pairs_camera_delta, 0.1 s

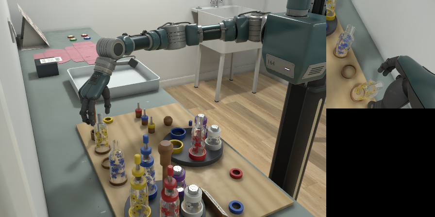R -209 23 966, 0 88 47, -49 41 -77, 67, tips 15 6 125, 24 88 125, 6 88 125, -10 40 66, -22 39 60. Base. Camera 621, 0 -88 -47

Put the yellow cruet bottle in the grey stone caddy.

position x=+1 y=+22 z=+12 rotation rx=+0.0 ry=+0.0 rz=-0.1 grip=-8 thumb thumb_x=+0 thumb_y=+4 thumb_z=+0 index index_x=+0 index_y=-4 index_z=+0 middle middle_x=+0 middle_y=-5 middle_z=+0 ring ring_x=+0 ring_y=+0 ring_z=+0 little little_x=+0 little_y=+0 little_z=+0
